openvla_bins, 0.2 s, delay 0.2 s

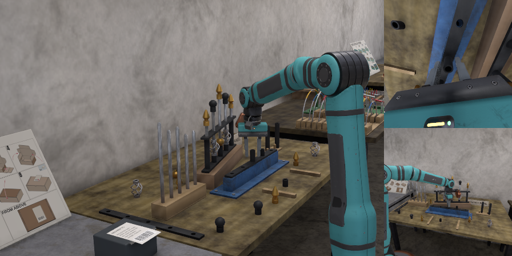R 238 100 1926, 3 97 23, -100 2 7, 35. Base. Camera 1410, -3 -97 -23

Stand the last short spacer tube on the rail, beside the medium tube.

128 115 124 128 128 128 81 128 128 128
